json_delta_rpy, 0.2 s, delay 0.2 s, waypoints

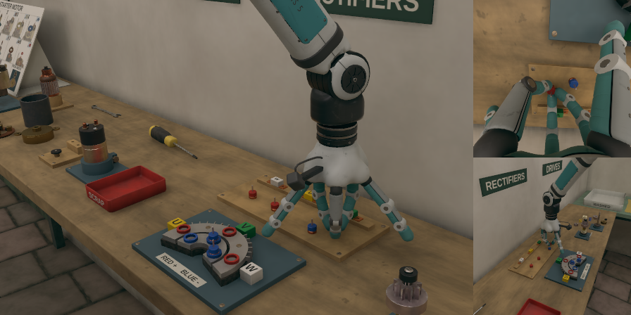R 650 -111 851, 0 0 -100, 71 71 0, 11, tips 0 -13 146, 105 -34 136, 7 10 146, -8 12 146, -107 -35 134. Camera 98 -645 1309, 52 76 -40, 81 -59 -5

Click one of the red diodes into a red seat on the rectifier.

{"arm": {"position": {"x": -4.8, "y": 1.3, "z": 19.3}, "rotation": {"roll": 0.0, "pitch": -0.1, "yaw": 0.1}, "grip": 0.00, "thumb": {"thumb_x": 0.0, "thumb_y": 7.8, "thumb_z": -4.5}, "index": {"index_x": -5.4, "index_y": 1.9, "index_z": 4.5}, "middle": {"middle_x": -4.6, "middle_y": -5.8, "middle_z": -3.7}, "ring": {"ring_x": 4.3, "ring_y": -5.8, "ring_z": -3.6}, "little": {"little_x": 6.1, "little_y": 2.0, "little_z": 5.1}}}
